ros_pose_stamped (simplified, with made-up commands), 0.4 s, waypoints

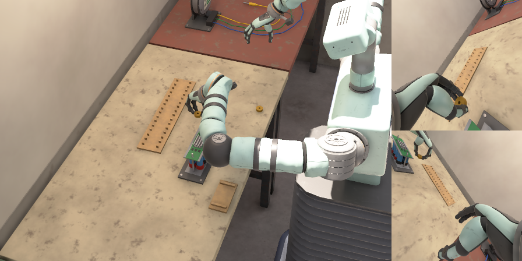R 418 -391 194, 0 0 -100, 96 27 0, 67, tips 12 -1 104, 18 79 105, 3 79 105. L 541 -34 127, 1 0 -100, -93 36 -1, 18, tips 12 -23 104, 18 -52 106, 3 -55 105. Base. Camera 71 1237 1422, 25 -65 -71, -95 -31 -5
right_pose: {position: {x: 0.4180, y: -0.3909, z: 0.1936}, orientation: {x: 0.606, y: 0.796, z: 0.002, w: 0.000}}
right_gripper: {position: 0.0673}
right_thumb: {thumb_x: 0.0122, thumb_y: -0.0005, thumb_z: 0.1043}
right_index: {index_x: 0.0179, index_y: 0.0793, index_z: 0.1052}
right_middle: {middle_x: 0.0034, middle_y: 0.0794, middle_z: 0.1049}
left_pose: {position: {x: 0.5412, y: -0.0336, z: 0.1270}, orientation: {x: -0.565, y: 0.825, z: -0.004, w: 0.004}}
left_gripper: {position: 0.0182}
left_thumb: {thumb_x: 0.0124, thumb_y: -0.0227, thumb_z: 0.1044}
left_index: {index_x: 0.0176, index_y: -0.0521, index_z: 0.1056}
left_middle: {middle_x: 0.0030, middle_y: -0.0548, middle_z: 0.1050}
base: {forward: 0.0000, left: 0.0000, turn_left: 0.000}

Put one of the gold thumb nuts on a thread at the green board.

right_pose: {position: {x: 0.4183, y: -0.3901, z: 0.1931}, orientation: {x: 0.607, y: 0.795, z: 0.000, w: 0.001}}
right_gripper: {position: 0.0665}
right_thumb: {thumb_x: 0.0123, thumb_y: 0.0000, thumb_z: 0.1045}
right_middle: {middle_x: 0.0034, middle_y: 0.0795, middle_z: 0.1050}
left_pose: {position: {x: 0.5187, y: 0.0704, z: 0.1400}, orientation: {x: -0.560, y: 0.828, z: 0.001, w: 0.000}}
left_gripper: {position: 0.0035}
left_thumb: {thumb_x: 0.0135, thumb_y: -0.0365, thumb_z: 0.1003}
left_index: {index_x: 0.0169, index_y: -0.0425, index_z: 0.1026}
left_middle: {middle_x: 0.0033, middle_y: -0.0509, middle_z: 0.1030}
base: {forward: 0.0000, left: 0.0000, turn_left: -0.001}
